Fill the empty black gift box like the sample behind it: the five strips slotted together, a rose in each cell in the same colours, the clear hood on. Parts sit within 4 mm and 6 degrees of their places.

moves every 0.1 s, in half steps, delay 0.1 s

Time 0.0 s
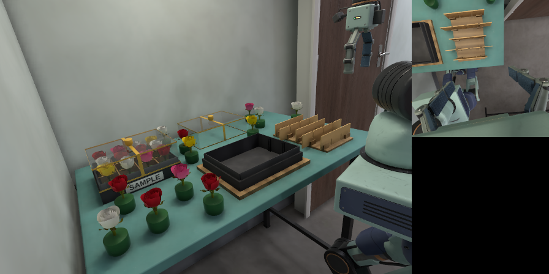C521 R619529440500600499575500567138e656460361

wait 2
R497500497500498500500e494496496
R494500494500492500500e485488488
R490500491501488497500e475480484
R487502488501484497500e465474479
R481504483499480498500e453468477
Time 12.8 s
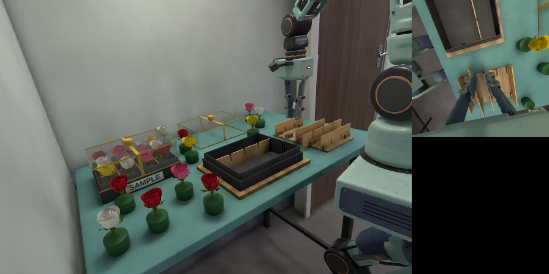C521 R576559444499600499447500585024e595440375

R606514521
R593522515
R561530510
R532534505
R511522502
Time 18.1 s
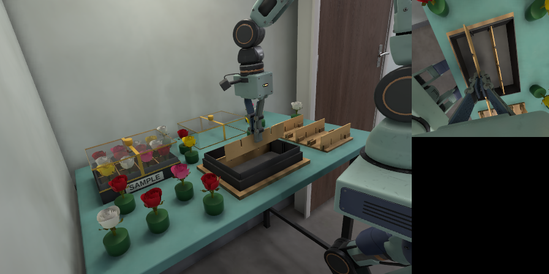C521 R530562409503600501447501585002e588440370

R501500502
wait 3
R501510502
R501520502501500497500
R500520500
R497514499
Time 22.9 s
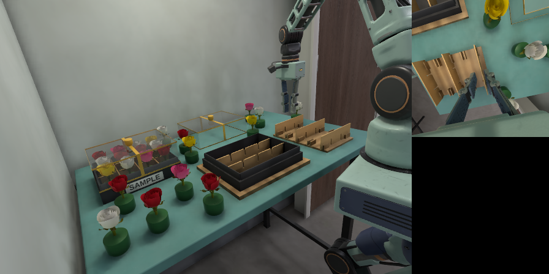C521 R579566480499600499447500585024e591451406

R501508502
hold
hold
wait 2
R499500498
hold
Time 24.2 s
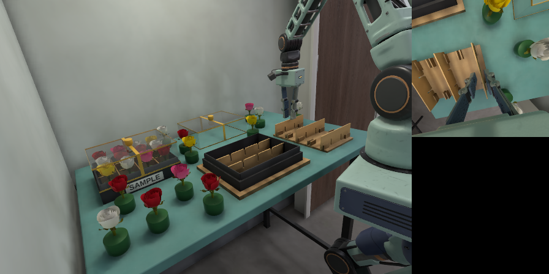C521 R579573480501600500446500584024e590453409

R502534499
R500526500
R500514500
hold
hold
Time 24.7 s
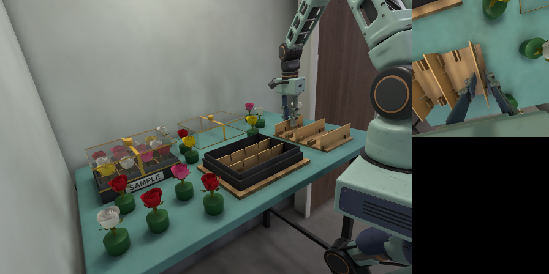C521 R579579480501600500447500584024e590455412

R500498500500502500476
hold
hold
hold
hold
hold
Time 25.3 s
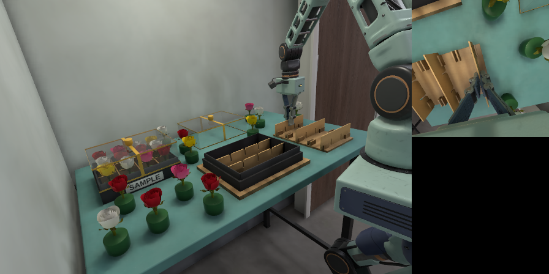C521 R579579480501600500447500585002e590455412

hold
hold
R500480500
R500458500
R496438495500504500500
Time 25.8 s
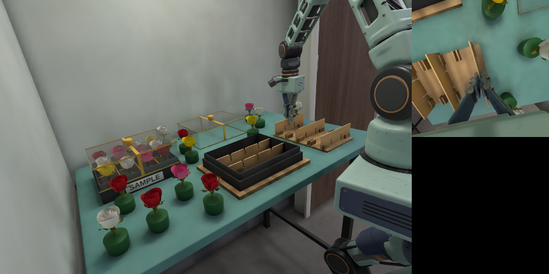C521 R579574480501600501447500585002e590454410

R491430488500508500500
R482444475499518498500
R474464465499530498500
R469482456499534498500
R470490453498534501500
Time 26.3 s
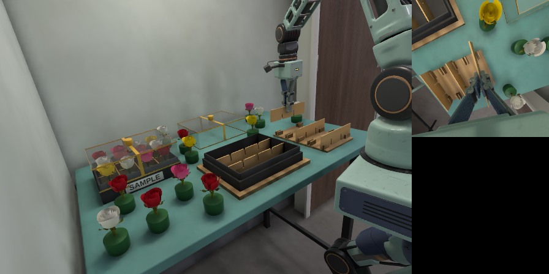C521 R574562473502600501466500594002e589448399

R468494454498536501500
R468494454497538499500
R468496454497536499500
R468496454498536501500
R468494454500536500500
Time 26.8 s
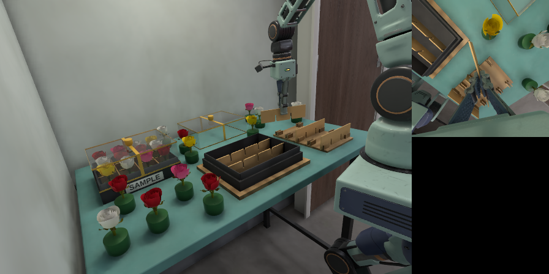C521 R565560460502600499499501600002e587445390

R466494453500536500500
R468494454497536499500
R469494456497536499500
R468496454498538501500
R468494452500538500500
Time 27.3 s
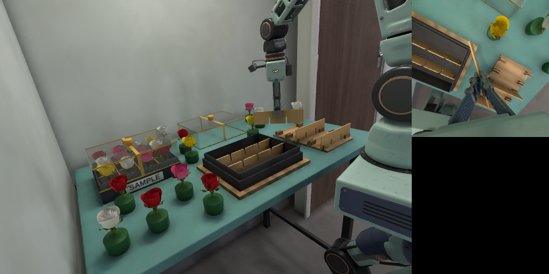C521 R556559448503600499534500594002e587443382

R468494452498536501500
R466494453498536501500
R468496454497536499500
R468494454499538498500
R468496454500538500500
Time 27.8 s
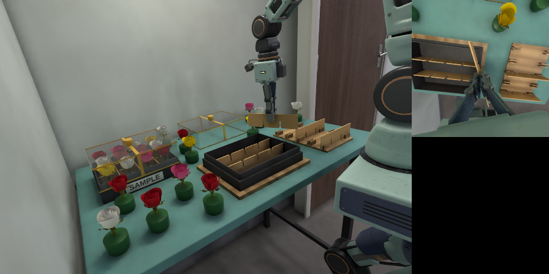C521 R548557435503600497564500577002e588441376

R468498452498536501500
R469504456498534501500
R473512461498532501500
R479522471498524501500
R488528483500514500500
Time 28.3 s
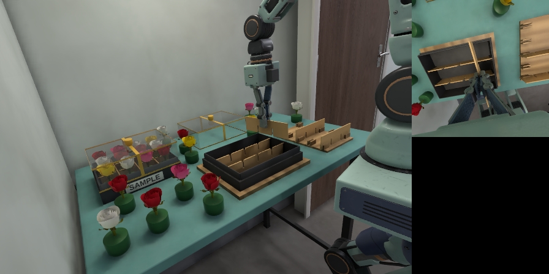C521 R540559425502600496584500555002e587441374

R495520493500506500500
R499506498
hold
hold
hold
R500506500
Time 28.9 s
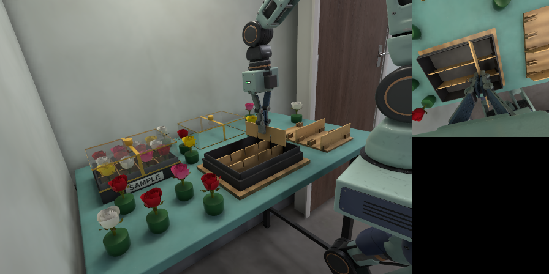C521 R539562424502600496585500552002e586441375

R499512498497498499500
R501512497
R500510500
R500510500
R500512500
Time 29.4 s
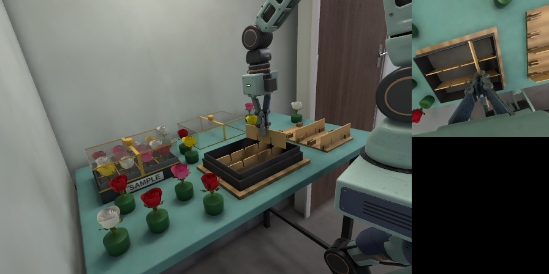C521 R539565423503600495585500553002e585442377

R500510500
R498508501
R500510500503500501500
R502514499505500502500
R503518497506500504500
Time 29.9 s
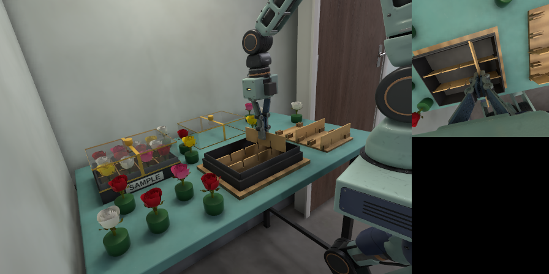C521 R539568423502600497585500553002e584442377

R501524497506500504500
R501530497
R500534500
R500534500
R500530500
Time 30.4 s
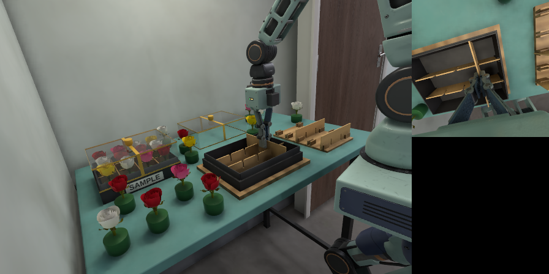C521 R539576423500600499585500553002e581443380

R500522500
R502516499500500500518
hold
hold
hold
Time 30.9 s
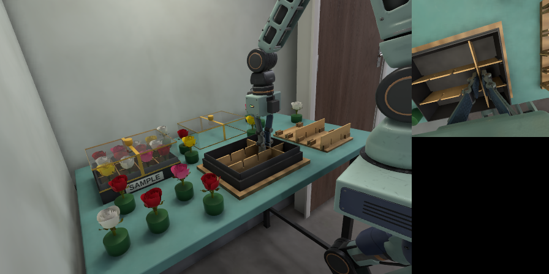C521 R539580423500600499585500553023e579444382

hold
hold
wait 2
R498480501
R498456501
R503428501500502500500
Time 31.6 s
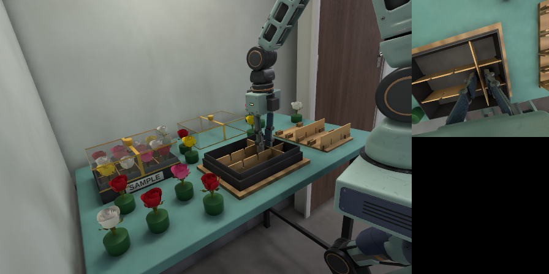C521 R539576423500600499585500553024e582443380

R506412504500506500500
R520424514500516500500
R532446524499528498500
R541468530499534498500
R543482531500538500500
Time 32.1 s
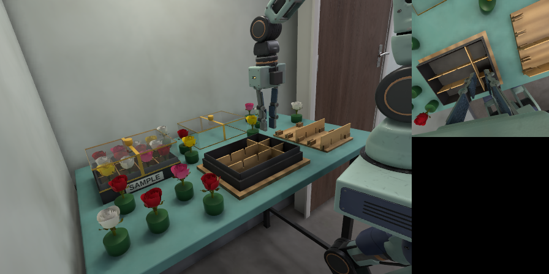C521 R546558427500600499593500537024e591440371

R543492531500538500500
R543498531499536498500
R543502531499536498500
R545504530500536500500
R545504530502536499500
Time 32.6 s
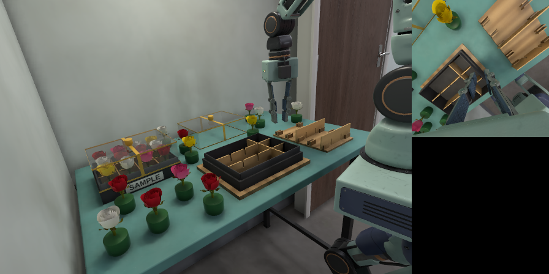C521 R558558436499600499600501502024e593440371

R543502529502536499500
R543502531502538499500
R543504529499536498500
R543504529499536498500
R541504530500536500500
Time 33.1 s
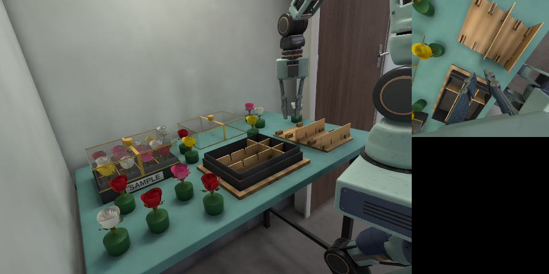C521 R570558443500600499595500468024e593441375

R543502531502538499500
R543502531502536499500
R543504529500536500500
R543504531500536500500
R543504531501536497500
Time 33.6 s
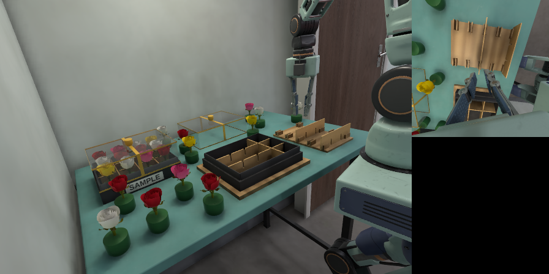C521 R581559452499600499578500437024e592441380

R543506529501536497500
R543512529502536499500
R539520526500534500500
R528528519500524500500
R517532513502514499500
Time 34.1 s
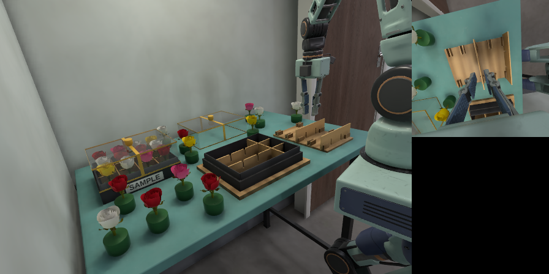C521 R592564458500600499556500417024e591443387

R508522505
hold
hold
R497520497
R497540497
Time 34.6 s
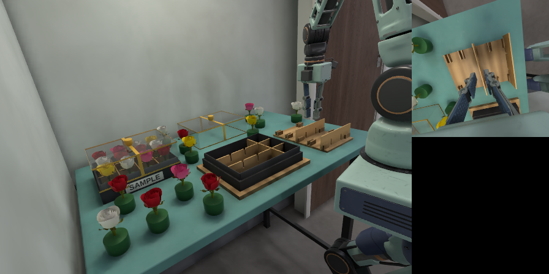C521 R593568459500600501553500415024e590444390

R497548499
R497544499
R499536498
R500526500500500500500
R500514500
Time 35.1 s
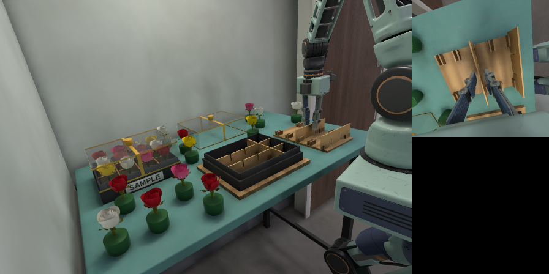C521 R592579459500600500553500415024e588447397

hold
hold
R500498500500500500476
hold
hold
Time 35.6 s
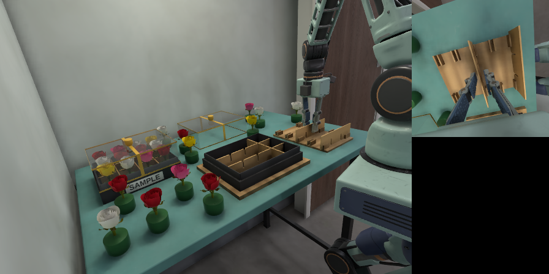C521 R592579459500600500553500415013e588447397

hold
hold
hold
hold
hold
R500480500
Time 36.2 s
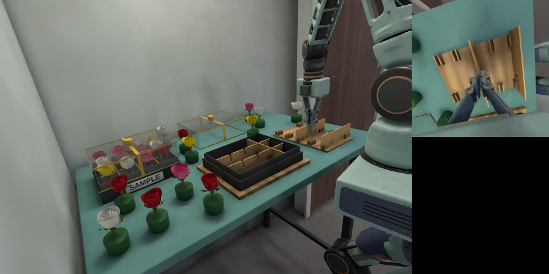C521 R592579459500600500553500415002e588447397

R500458500
R495438498500496500500
R486428492498492501500
R472440481498482501500
R457464471498470501500
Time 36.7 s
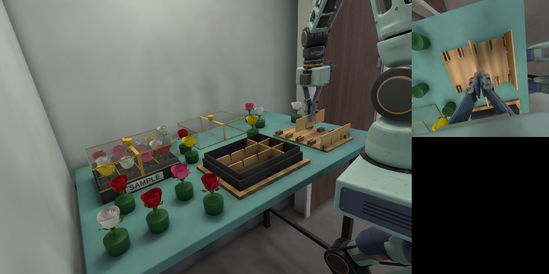C521 R590565458500600500557500418002e591443386

R449484465497464499500
R446492464498464501500
R446494462498464501500
R446494462498464501500
R445494465498462501500
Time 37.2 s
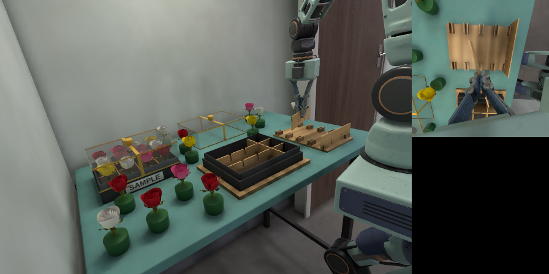C521 R576561448500600499581499441002e592441378

R446496462498462501500
R446494462498464501500
R446494464498464501500
R446494464498464501500
R446494464499464503500
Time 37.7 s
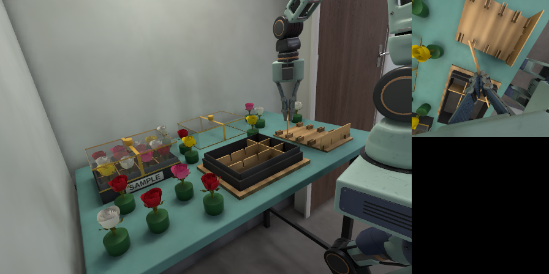C521 R562560439501600498596498472002e591441374

R448494463499464503500
R446494462498464501500
R446494462498464501500
R446496464496464501500
R446496464496462501500
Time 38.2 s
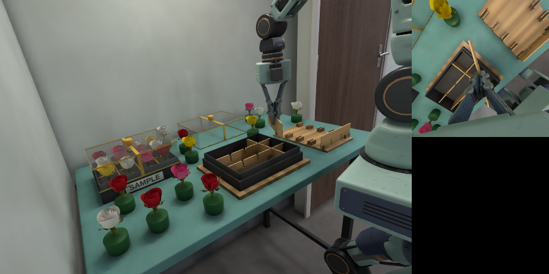C521 R547558429501600497600499506002e590440372

R446494464498464501500
R448494463498464501500
R448496463498464501500
R450504467499466503500
R452512468499468503500
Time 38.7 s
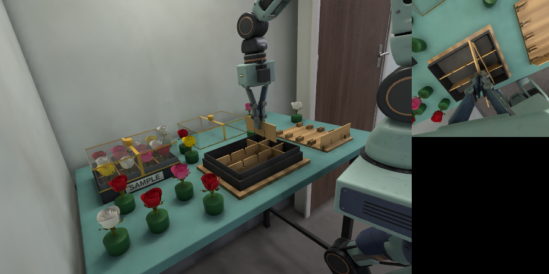C521 R533557419502600496592499540002e586441373

R466522478498478501500
R480528486500486500500
R492520495
R499508498
hold
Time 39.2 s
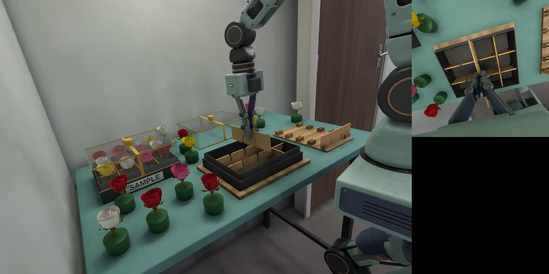C521 R526562415503600497585500553002e582442375

hold
R501506502
R503512501
R503514501
R502510499
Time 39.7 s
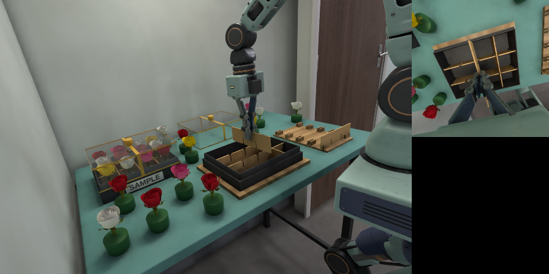C521 R527564415503600496585500553002e581442376

R500510500
R500510500
R499510503
R499508503
R500510500501500502500
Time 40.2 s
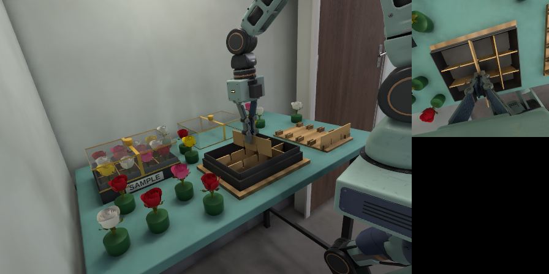C521 R527566416503600496585500553002e580443377

R501514497503500503500
R501518497505500502500
R501524497505500502500
R501530497
R502534499
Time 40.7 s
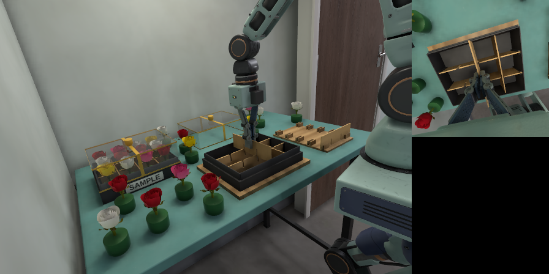C521 R527571415500600500585500553002e579443378

R500534500
R500530500
R500522500
R500516500501500502518
R500508500
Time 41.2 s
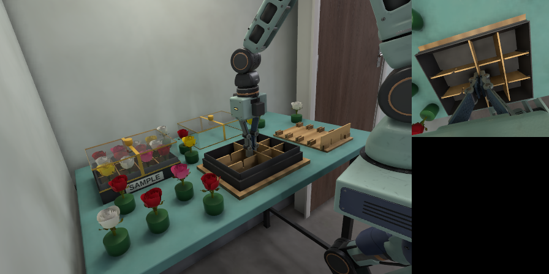C521 R527579415500600500585500553002e575445381

R500502500500500500500
hold
hold
hold
hold
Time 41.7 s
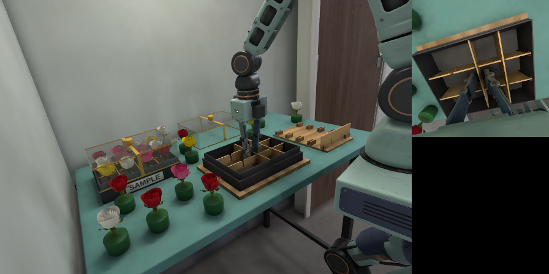C521 R527580415500600500585500553024e575445382

R500478500
R500454500
R503426501500502500500
R507412508500506500500
R525420521500516500500
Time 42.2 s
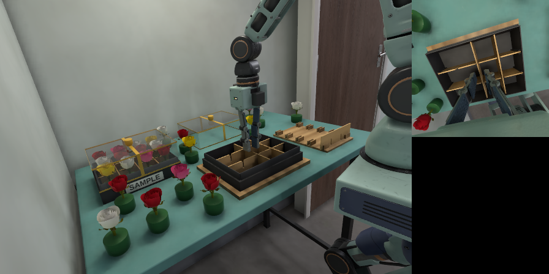C521 R527565416500600500586500551024e583442374

R543446531499528498500
R554470536499534498500
R559484538500538500500
R560496536500538500500
R561502533499536498500
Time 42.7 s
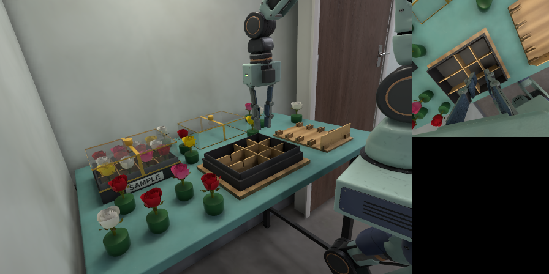C521 R541557424499600500597501523024e591440370

R563502532499536498500
R562502529499536498500
R565504525502538499500
R564504524502536499500
R566502523501536497500
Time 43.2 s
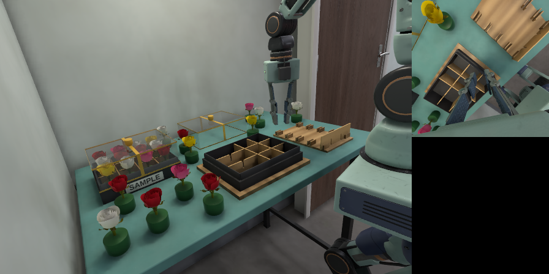C521 R559558432499600500599501488024e595440368

R567504520499538498500
R566504518500538500500
R568504516500536500500
R567504514499536498500
R568504511501538497500
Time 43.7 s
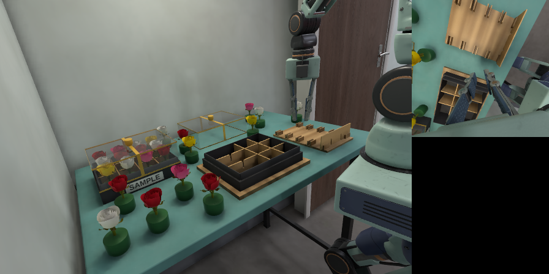C521 R577559436499600499589500455024e598440367

R567502510501536497500
R569502507499536498500
R569504507500536500500
R568506505502536499500
R565510502501534497500
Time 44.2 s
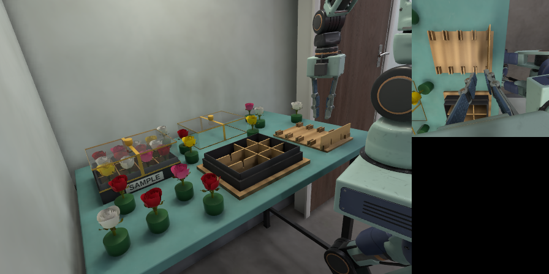C521 R596560438499600500568501427024e600440366

R562520501499532498500
R547530500499524498500
R525532499499514498500
R510522498499506498500
R503508501
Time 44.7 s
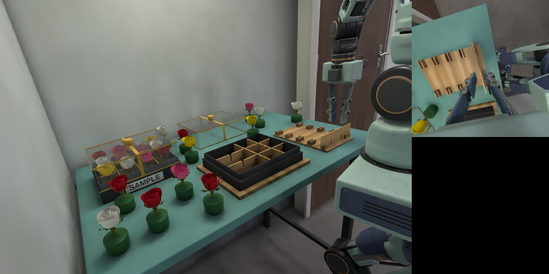C521 R606567438500600499553499415024e599440371

hold
hold
R498520501
R496540499
R498546501
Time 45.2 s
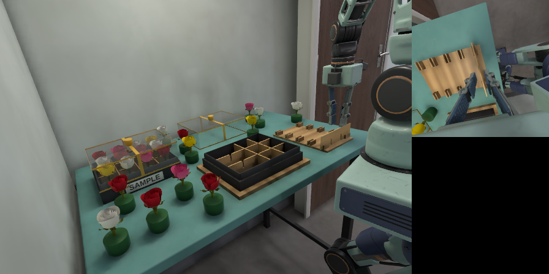C521 R605571438500600499553499415024e598440375

R500542500
R502534499
R500524500
R500512500
hold
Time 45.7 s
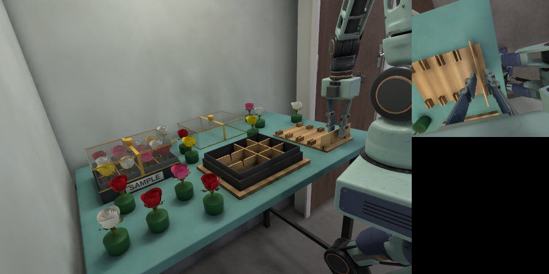C521 R605579438500600499553499415024e595442382

R500500500
R500500500502500499476
hold
hold
hold
hold
